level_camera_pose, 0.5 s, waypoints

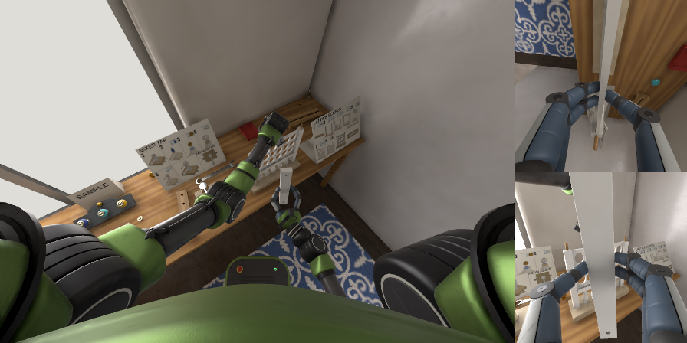R 109 676 305, -4 -4 100, 100 -9 4, 32, tips 0 -25 145, 12 24 146, -12 24 146. L 99 724 589, 30 94 14, -54 5 84, 2, tips 0 11 145, 12 -8 146, -12 -8 146. Base. Head 0 60. Camera 1049, 0 87 50, 100 0 0
R527669326496496600600491504032t500500500i500500500m500500500 L525681397530594514446505584002t500500500i500500500m500500500 B500500500 E500500

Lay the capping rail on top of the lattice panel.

R527669326496496600600491504017t500525489i500478492m500480493 L525681397530594514446505584010t500504500i500496500m500495500
